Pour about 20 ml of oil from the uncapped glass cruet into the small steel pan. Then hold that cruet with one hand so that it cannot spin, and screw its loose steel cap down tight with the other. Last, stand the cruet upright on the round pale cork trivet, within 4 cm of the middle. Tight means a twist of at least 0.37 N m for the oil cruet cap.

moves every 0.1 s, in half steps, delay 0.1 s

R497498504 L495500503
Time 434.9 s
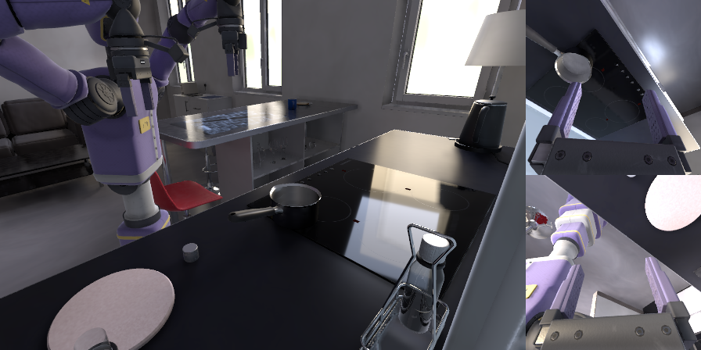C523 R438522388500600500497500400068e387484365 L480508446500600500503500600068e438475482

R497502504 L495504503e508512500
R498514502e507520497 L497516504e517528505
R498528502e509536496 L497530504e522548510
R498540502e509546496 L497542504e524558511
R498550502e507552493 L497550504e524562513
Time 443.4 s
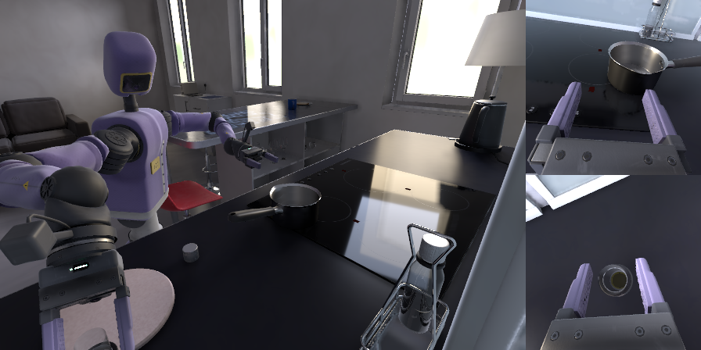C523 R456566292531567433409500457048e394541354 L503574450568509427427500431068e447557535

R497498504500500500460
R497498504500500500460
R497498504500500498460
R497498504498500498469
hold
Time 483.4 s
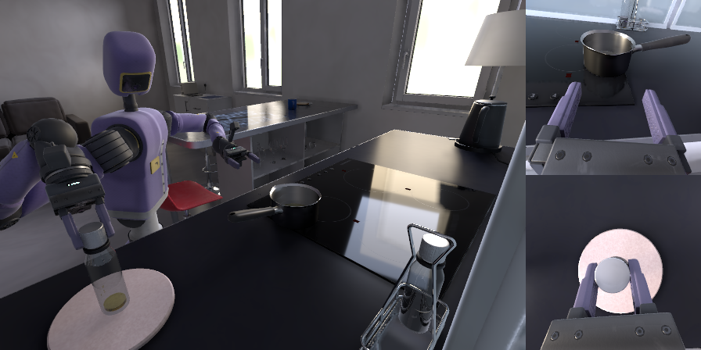C523 R433563336544576452427499432032e368561364 L487575452558510419419501442068e439559541

R497504504
R497506504
R497506504
R498498502
hold
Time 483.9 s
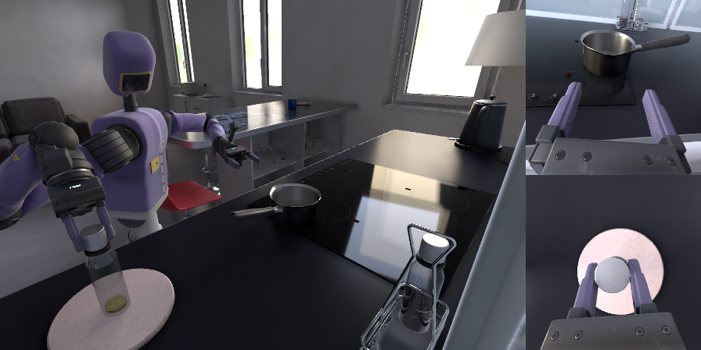C523 R433564336544576451427499432032e368562364 L487575452558510419419500442068e439560541

hold
hold
hold
R497498504
R497498504500500500536
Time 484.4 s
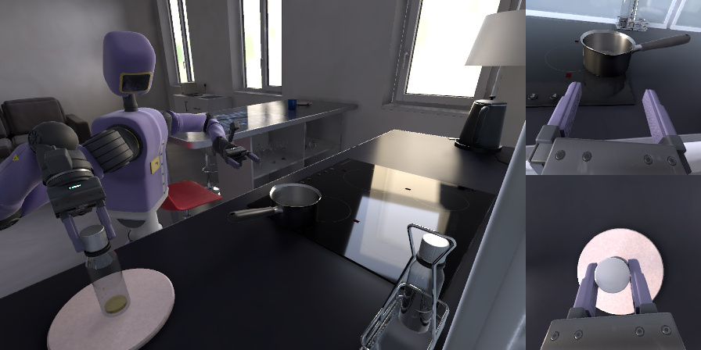C523 R433564336544576452427499432032e368562364 L487575452558510419419501442068e439559541

hold
hold
hold
hold
hold
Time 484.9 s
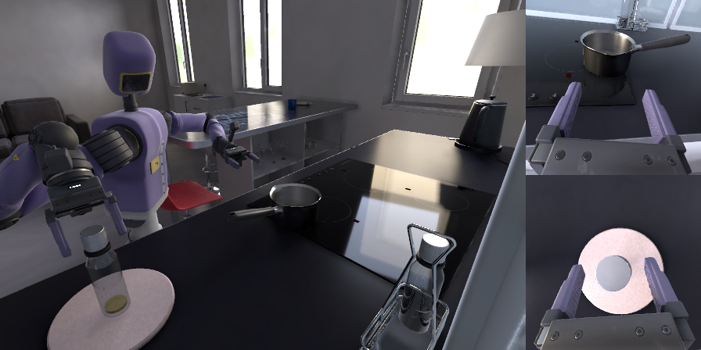C523 R433564336544576452427499432068e368562364 L487575452558510419419500442068e439559541

hold
R490492510
R480482521
R467472533e482494507
R460466541e471478513
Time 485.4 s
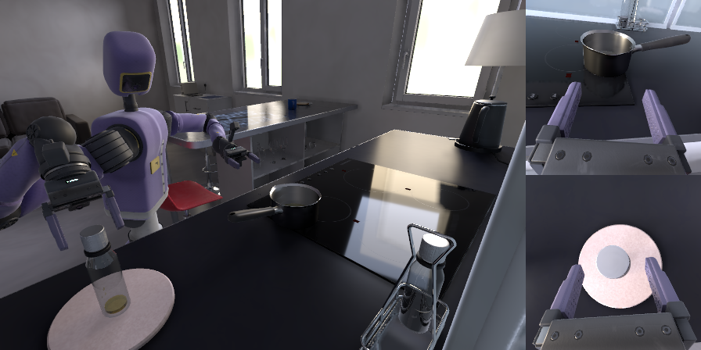C523 R429560340544576452427499432068e366561365 L487575452558510419419500442068e439560541

R454460548e464466518
R452456552e464462520
R455458546e477472516 Le502500498
R462464540
R472472529
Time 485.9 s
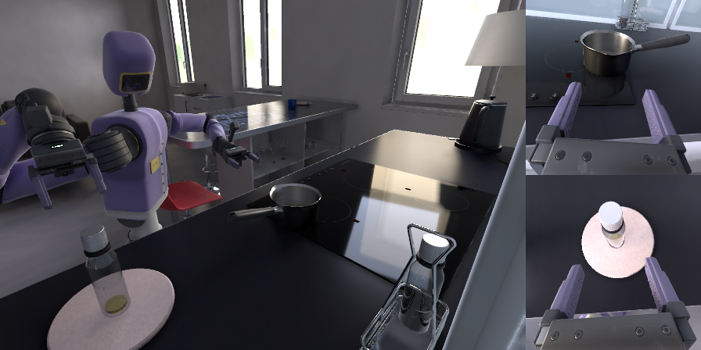C523 R418550353544576451426499432068e358554370 L487575452558510419419500442068e439559541

R480480521e490482508
R488488512
hold
R497498504
hold
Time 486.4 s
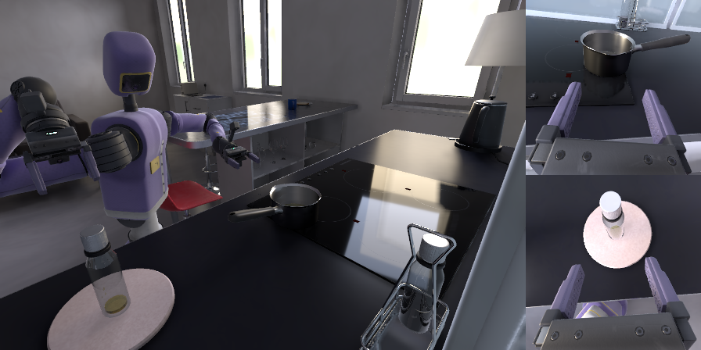C523 R415547356544576452427499432068e357552371 L487575452558510419419500442068e439559541

hold
hold
hold
hold
hold
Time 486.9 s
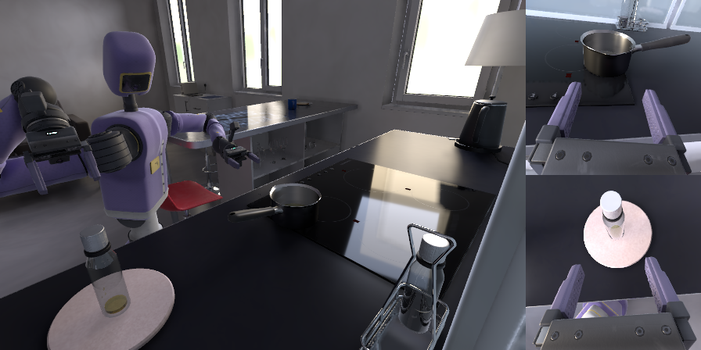C523 R415547356544576452427499432068e357552371 L487575452558510419419501442068e439559541

hold
hold
hold
hold
hold
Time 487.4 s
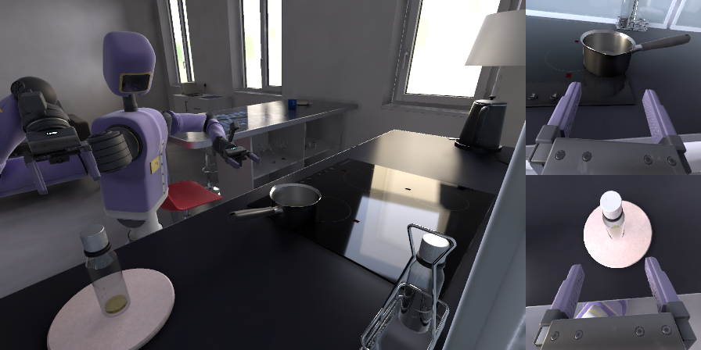C523 R415547356544576452427499432068e357552371 L487575452558510419419501442068e439559541

done
